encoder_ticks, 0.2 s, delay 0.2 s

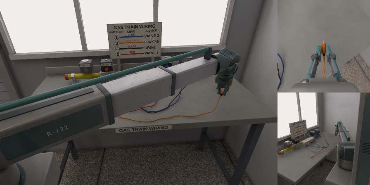R joints 67 91 198 193 12 -67 -28, 453 -853 85, 34 -30 -89, -66 -75 0, 14. Torso joints 649. Base. Camera -258 -321 558, 85 -13 -51, -17 -99 -3
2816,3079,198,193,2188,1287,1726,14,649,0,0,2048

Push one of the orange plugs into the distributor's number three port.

2765,3110,170,165,2202,1247,1688,0,649,0,0,2048
